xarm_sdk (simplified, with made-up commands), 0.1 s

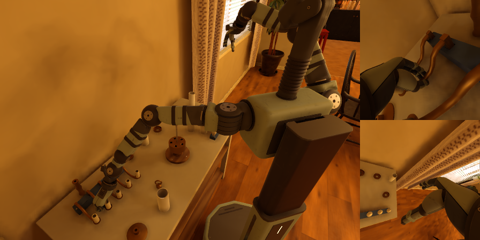R 554 -11 1331, 0 0 -100, 100 0 0, 81, tips 13 -11 103, 20 89 104, 5 90 105, -9 34 55. L 107 764 809, 5 6 -100, 70 -71 0, 7, tips 13 -28 104, 20 -48 105, 5 -48 105, -8 -34 52. Base. Camera -432 515 1642, 78 -18 -60, -25 -97 -2
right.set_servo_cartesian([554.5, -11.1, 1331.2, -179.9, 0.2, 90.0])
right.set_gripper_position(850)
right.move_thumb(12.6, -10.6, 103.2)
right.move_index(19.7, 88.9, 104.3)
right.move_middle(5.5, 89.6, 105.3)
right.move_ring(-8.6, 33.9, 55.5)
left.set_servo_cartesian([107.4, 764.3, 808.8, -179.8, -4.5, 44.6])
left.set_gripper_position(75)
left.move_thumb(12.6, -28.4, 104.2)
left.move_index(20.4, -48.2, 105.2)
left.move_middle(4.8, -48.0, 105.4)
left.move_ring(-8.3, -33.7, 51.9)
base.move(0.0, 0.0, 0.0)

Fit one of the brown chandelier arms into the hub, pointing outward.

right.set_servo_cartesian([554.2, -12.0, 1331.4, -179.9, 0.2, 90.0])
right.move_thumb(12.5, -10.3, 103.3)
right.move_index(19.8, 89.0, 104.3)
right.move_ring(-8.7, 33.9, 56.2)
left.set_servo_cartesian([107.9, 763.8, 822.5, -179.8, -4.7, 44.6])
left.set_gripper_position(0)
left.move_thumb(14.8, -43.6, 99.2)
left.move_index(18.9, -40.7, 102.4)
left.move_middle(4.5, -41.2, 101.9)
left.move_ring(-8.3, -33.6, 51.0)
base.move(0.0, -0.3, 0.0)
